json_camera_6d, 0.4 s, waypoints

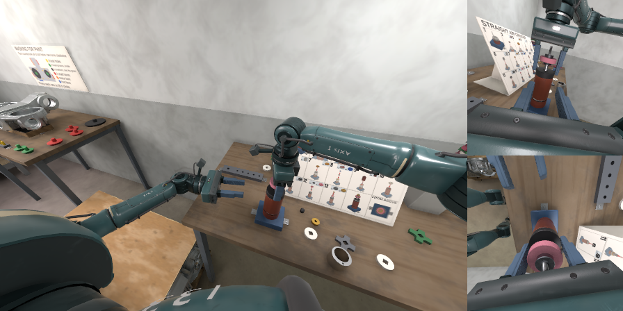R 140 109 507, 1 80 60, 15 -60 79, 59. L 23 111 526, 99 8 -9, -12 60 -79, 42. Base. Camera 558, 0 -80 -61
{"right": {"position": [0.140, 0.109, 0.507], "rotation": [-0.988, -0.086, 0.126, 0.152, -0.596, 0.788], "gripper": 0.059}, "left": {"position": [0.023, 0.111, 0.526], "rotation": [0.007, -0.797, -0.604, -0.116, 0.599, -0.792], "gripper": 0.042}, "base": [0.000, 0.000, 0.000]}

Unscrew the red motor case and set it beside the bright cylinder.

{"right": {"position": [0.139, 0.107, 0.506], "rotation": [-0.950, 0.185, -0.251, -0.312, -0.570, 0.760], "gripper": 0.049}, "left": {"position": [0.023, 0.111, 0.526], "rotation": [0.007, -0.797, -0.604, -0.116, 0.599, -0.792], "gripper": 0.042}, "base": [0.000, 0.000, 0.000]}
